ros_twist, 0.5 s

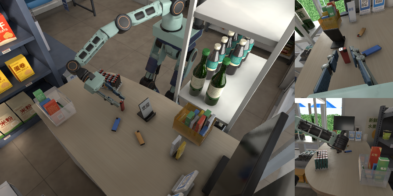R 660 122 73, -19 89 -42, 98 20 -1, 40. Base. Camera 1054 640 866, -49 -40 -77, -64 77 0

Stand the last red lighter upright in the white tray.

twist: {linear: {x: 0.001, y: 0.002, z: 0.100}, angular: {x: -0.41, y: 0.54, z: -0.36}}
gripper: {position: 0.040}
cmd_vel: {linear: {x: 0.000, y: 0.000}, angular: {z: 0.000}}
